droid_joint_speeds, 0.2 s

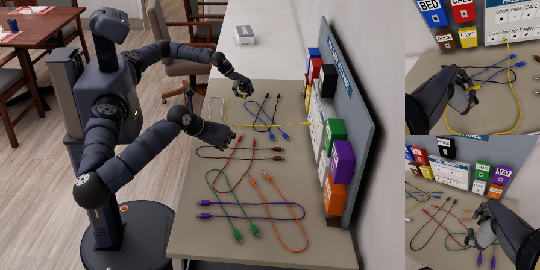R joints 74 86 -54 131 -91 62 -118, 441 -249 224, 3 50 -86, 100 -7 0, 14, tips 17 26 107, 18 67 108, 6 43 75, -10 40 67, -21 39 59. L joints 62 71 -66 105 73 -45 53, 576 299 76, 7 -46 -88, -99 -15 0, 0, tips 17 -36 106, 18 -58 107, 6 -45 63, -10 -43 56, -22 -42 51. Torso joints 594. Base. Camera 426 -1245 941, -3 82 -57, 100 1 -4

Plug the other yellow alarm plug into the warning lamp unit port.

[0.00, 0.01, 0.00, 0.00, 0.00, 0.00, 0.00, 0.85, 0.000, 0.000, 0.000, 0.000, 0.000, 0.000, 0.000, 0.000, 0.000, 0.000, 0.000, 0.000, 0.000, 0.000, 0.000, 0.01, 0.00, 0.01, 0.01, 0.00, -0.02, 0.00, 1.00, 0.000, 0.000, 0.000, 0.000, 0.000, 0.000, 0.000, 0.000, 0.000, 0.000, 0.000, 0.000, 0.000, 0.000, 0.000, 0.000, 0.000, 0.000, 0.00]
